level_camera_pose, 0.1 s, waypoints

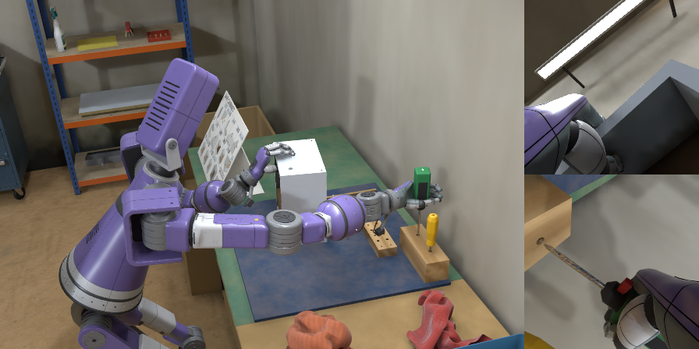R 452 945 1475, 98 4 -21, 20 7 98, 0, tips 16 46 119, 21 59 121, 5 48 123, -12 57 120. L 35 892 1694, 97 0 25, -1 100 1, 9, tips 15 -32 124, 20 -56 125, 3 -56 125, -13 -56 122. Base. Camera 1999, -3 49 87, 100 6 0
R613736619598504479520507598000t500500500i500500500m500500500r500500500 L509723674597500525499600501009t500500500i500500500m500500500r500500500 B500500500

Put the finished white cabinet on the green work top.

R613740619598504479520507598000t502535477i500494499m500488494 L509723674597500526500600500000t506451470i499528484m502514492r502512494
